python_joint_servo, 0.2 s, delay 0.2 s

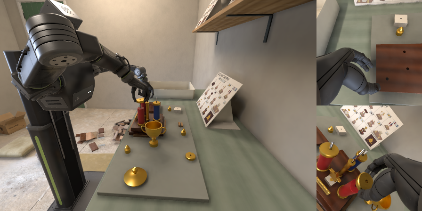R joints 123 33 -110 129 72 -66 87, 436 -37 198, 0 0 -100, 97 25 0, 35, tips 13 13 105, 20 61 106, 5 61 105, -9 35 47, -18 35 43. L joints 116 94 -124 120 84 -59 65, 418 349 87, -14 -53 -84, -83 -39 39, 36, tips 13 -15 105, 20 -64 105, 5 -64 105, -8 -33 55, -18 -33 50. Torso joints 672. Base. Camera 567 -709 440, -6 93 -37, 100 6 0
right.servo_j([2.145, 0.582, -1.925, 2.248, 1.262, -1.148, 1.517])
right.gripper.move(0.035)
right.move_thumb(0.013, 0.013, 0.105)
right.move_index(0.020, 0.061, 0.106)
right.move_middle(0.005, 0.061, 0.105)
right.move_ring(-0.009, 0.035, 0.047)
right.move_little(-0.018, 0.035, 0.043)
left.servo_j([2.030, 1.632, -2.156, 2.090, 1.472, -1.027, 1.134])
left.gripper.move(0.036)
left.move_thumb(0.013, -0.015, 0.105)
left.move_index(0.020, -0.064, 0.105)
left.move_middle(0.005, -0.064, 0.105)
left.move_ring(-0.008, -0.033, 0.055)
left.move_little(-0.018, -0.033, 0.050)
torso.move(0.672)
base.move(0.000, 0.000, 0.000)

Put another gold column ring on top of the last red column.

right.servo_j([2.133, 0.582, -1.933, 2.252, 1.243, -1.145, 1.525])
right.gripper.move(0.020)
right.move_thumb(0.013, 0.026, 0.103)
right.move_index(0.019, 0.054, 0.105)
right.move_middle(0.005, 0.056, 0.104)
left.move_index(0.019, -0.064, 0.105)
left.move_middle(0.005, -0.064, 0.104)
left.move_ring(-0.008, -0.034, 0.055)
left.move_little(-0.018, -0.033, 0.051)
